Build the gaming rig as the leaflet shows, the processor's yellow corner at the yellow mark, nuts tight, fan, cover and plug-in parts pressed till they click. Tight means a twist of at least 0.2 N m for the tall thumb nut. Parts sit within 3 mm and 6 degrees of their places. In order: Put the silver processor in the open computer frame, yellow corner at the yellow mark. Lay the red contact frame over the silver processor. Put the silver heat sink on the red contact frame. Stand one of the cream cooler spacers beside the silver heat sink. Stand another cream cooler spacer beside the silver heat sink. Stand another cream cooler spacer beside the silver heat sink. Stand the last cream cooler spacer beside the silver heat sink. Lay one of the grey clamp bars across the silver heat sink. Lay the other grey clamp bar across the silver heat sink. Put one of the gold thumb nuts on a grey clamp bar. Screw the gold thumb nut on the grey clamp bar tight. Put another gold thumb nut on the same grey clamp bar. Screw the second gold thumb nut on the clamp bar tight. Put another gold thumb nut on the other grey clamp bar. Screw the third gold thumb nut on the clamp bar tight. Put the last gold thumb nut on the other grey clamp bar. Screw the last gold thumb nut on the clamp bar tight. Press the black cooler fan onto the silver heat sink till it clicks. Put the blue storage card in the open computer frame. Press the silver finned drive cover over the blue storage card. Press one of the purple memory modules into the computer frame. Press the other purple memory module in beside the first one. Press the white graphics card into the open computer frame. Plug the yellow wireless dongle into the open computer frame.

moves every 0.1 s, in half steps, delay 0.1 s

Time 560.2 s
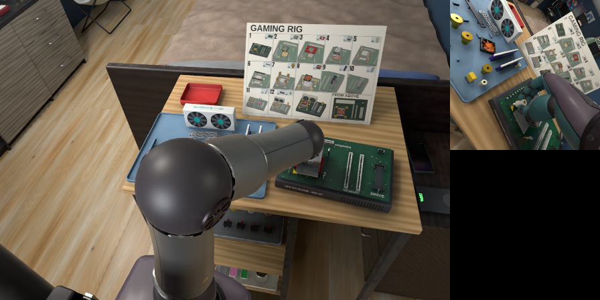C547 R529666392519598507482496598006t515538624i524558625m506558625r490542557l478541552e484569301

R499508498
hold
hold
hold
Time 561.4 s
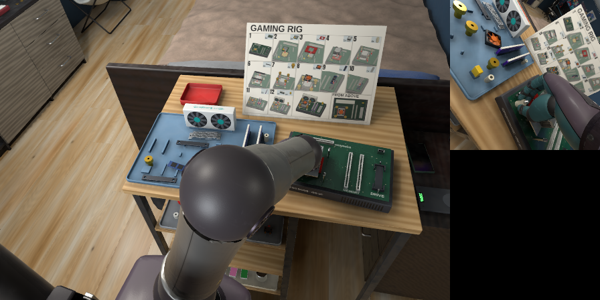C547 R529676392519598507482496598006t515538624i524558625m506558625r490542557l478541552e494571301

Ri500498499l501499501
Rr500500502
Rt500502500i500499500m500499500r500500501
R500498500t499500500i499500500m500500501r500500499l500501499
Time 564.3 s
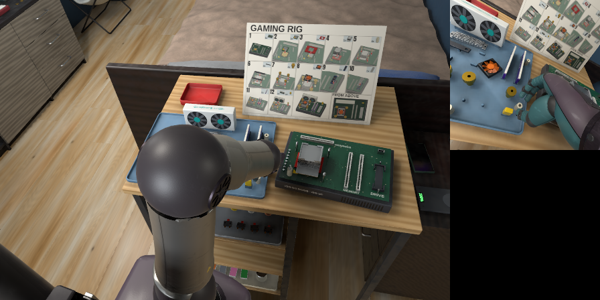C547 R507681394484599506537500593022t515528624i524565625m506565625r490540566l479539560e483568306

R501500497
hold
R502506499
R503516501
R503526501
R502530499
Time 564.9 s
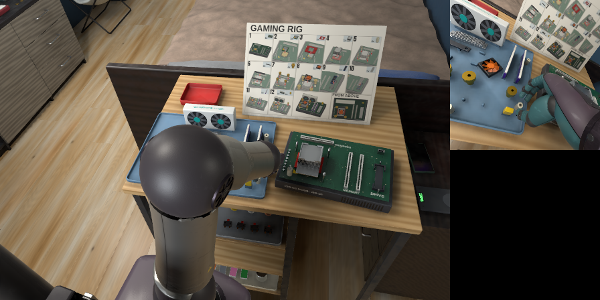C547 R507682394484599506537500593022t515528624i524565625m506565625r490540566l479539560e484569307

R500524500
hold
hold
hold
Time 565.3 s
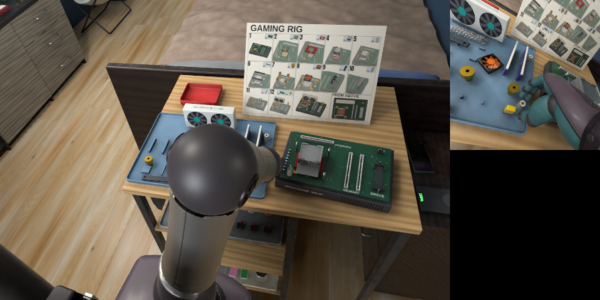C547 R507686394484599506537500593022t515528624i524565625m506565625r490540566l479539560e491570308

hold
Rt500505500i500496500m500495500
hold
Rt500505500i500496500m500495500
Rt500504500i500496500m500495500
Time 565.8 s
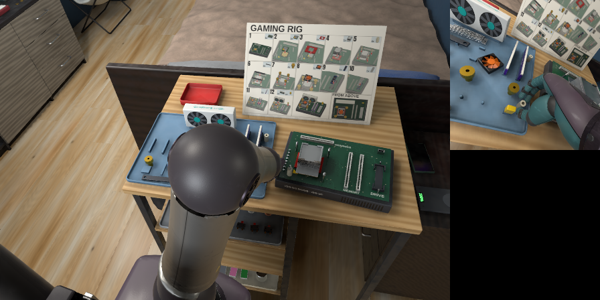C547 R507686394484599506537500593016t515532624i524563625m506562625r490540566l479539560e491570308

Rt500504500i500496500m500495500
Rt500504500i500496500m500495500
Rt500501500i500495500m500497500
Rt500500499i500495500m500500499
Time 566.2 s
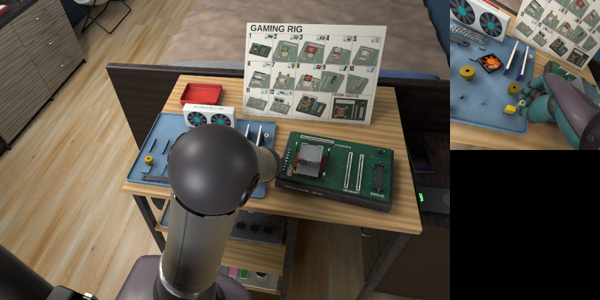C547 R507686394484599506537500593008t515535625i524558625m506557626r490540566l479539560e491570308

Rt500505498i499499499m500498498
Rt501510497i499499499m500496498r500500497l500500498
R499496498t501508498i499501499m500497499l501500497
R499492498t501506499i500499499r500500497
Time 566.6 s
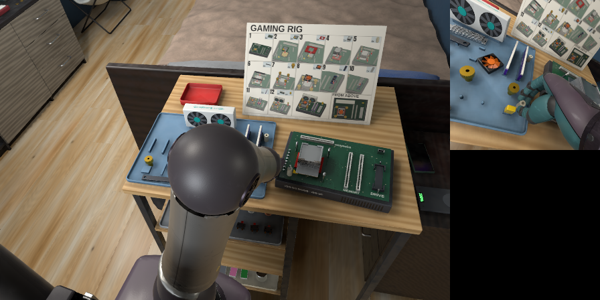C547 R507686394484599506537500593006t515536624i524557625m506556625r490540565l479539559e491570308

R501484497i499497499r500500497l501500498
R501478497l500500498
R501480497
Rt500505498r500501498l500501498
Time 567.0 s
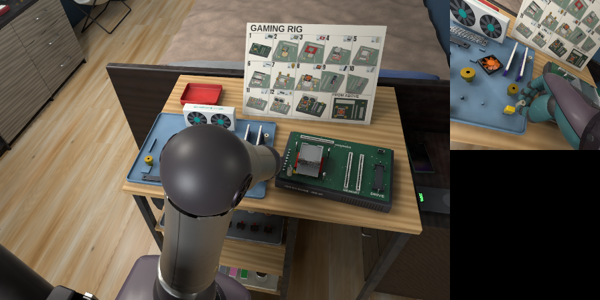C547 R507684394484599506537500593006t515536624i524558625m507556625r490540561l479539556e488569307

R500494500
R500498500
hold
hold
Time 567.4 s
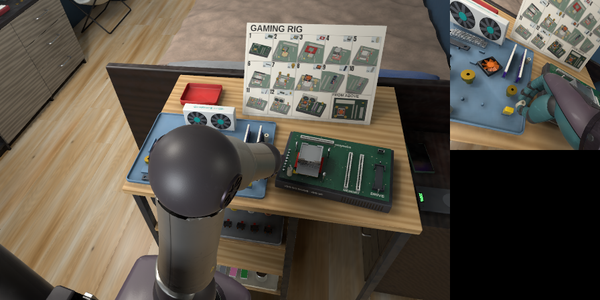C547 R507682394484599506538500593006t515536624i523558625m507556625r490541560l479540554e486569307

R500482500
R502460499
R510428501
R519406500
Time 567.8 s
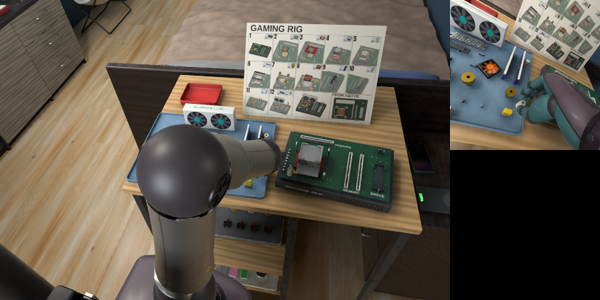C547 R507679395484599506538500593006t515536624i523558625m507556625r490541560l479540554e483568306

R534392505502500499500
R547388509
R567394513501498497500t499506499r500501500
R583404517501498497500i500497499m500496499r500501499
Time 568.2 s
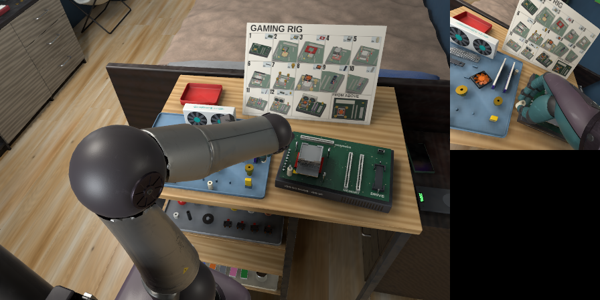C547 R513661396485599507538499593006t515536624i523558625m507556625r490541560l479540554e466567306

R599422520501498495500t499505499i500498499m500497499
R610440522501498495500e605506483
R618462524501498495500
R622482527504498495500
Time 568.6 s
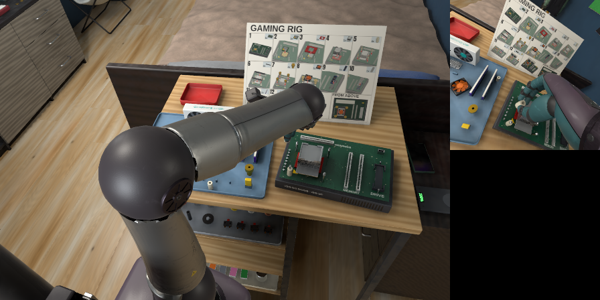C547 R529649399488599507536498593006t515536625i524558625m507556626r490542559l479540554e474567306

R622510527503498493500
R613536525503496493500t500506498m499496498
R594562520t500507498i499497499l500500499
R572580515502498496500l500501499
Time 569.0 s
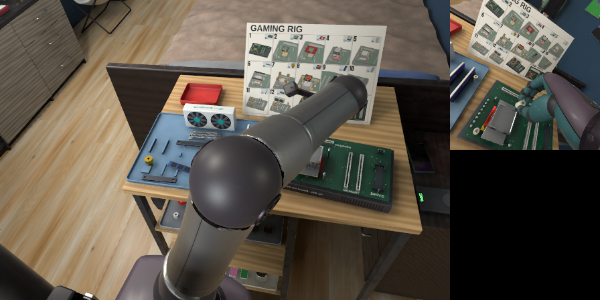C547 R550650404490599508534496594006t515536624i524558625m506556626r490542559l479540554e496572305

R545578508r499501499
R524566504
R507540500501500497500
hold
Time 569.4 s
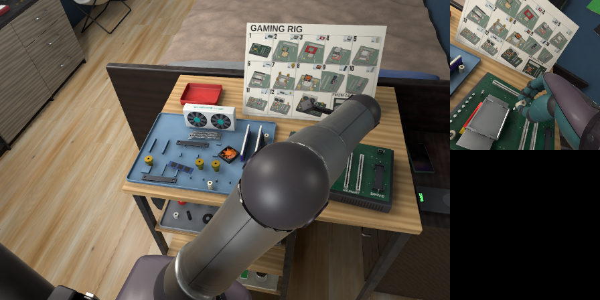C547 R558663406491599509534495594005t515536624i523558625m506556625r490542558l478541553e510578307

hold
hold
hold
R497502499496500498500
R496504500492500495500
